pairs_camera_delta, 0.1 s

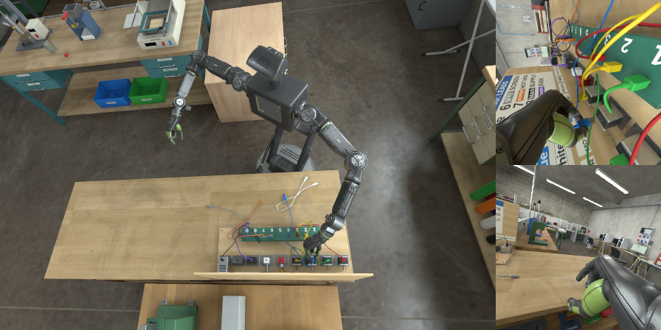R -414 -143 1562, 22 88 42, -60 46 -65, 22, tips 15 21 124, 15 72 126, 6 43 74, -10 40 66, -21 39 59. L 312 447 1285, 9 96 25, 98 -4 -20, 4, tips 17 -33 124, 16 -59 126, 6 -45 62, -10 -43 56, -22 -42 51. Base. Camera 1492, -15 -43 -89

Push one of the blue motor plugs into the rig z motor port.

R: position x=+0 y=+0 z=+0 grip=-1 thumb thumb_x=+0 thumb_y=-1 thumb_z=+0 index index_x=+0 index_y=+1 index_z=-1 middle middle_x=+0 middle_y=+0 middle_z=+0 ring ring_x=+0 ring_y=+0 ring_z=+0 little little_x=+0 little_y=+0 little_z=+0 | L: position x=+4 y=-8 z=+3 rotation rx=-0.2 ry=+2.4 rz=+1.5 grip=-4 thumb thumb_x=+0 thumb_y=-14 thumb_z=-4 index index_x=+2 index_y=+14 index_z=-5 middle middle_x=+0 middle_y=+0 middle_z=+0 ring ring_x=+0 ring_y=+0 ring_z=+0 little little_x=+1 little_y=+0 little_z=+0 | base forward=+0 left=+0 turn_left=+0.0
